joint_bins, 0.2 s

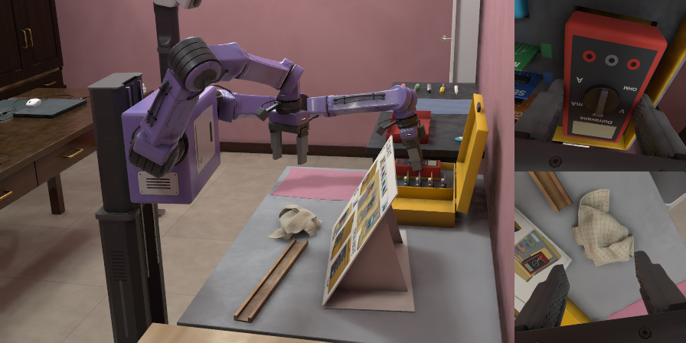R joints 151 25 55 116 -16 -84 28, 371 -61 212, 0 0 -100, -87 49 0, 70. L joints 78 32 119 44 -84 -99 32, 715 359 64, 26 -2 -97, 9 100 0, 72. Torso joints 641. Base. Camera 622 -1750 756, -19 93 -32, 98 18 -4

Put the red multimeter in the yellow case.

128 128 128 128 128 128 128 190 128 128 128 127 128 129 127 167 128 128 128 128
